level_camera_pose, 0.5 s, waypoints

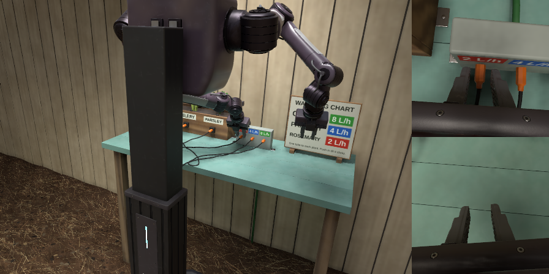R 408 375 1066, 16 85 50, 95 0 -30, 28. L 198 508 1427, 25 84 48, 88 0 -47, 28. Base. Camera 1394, 1 35 94, 100 -3 0
R602594516516585550595500470028 L550627607525584548588500453028 B500500500

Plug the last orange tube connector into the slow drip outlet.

L544608596526583549589500454028
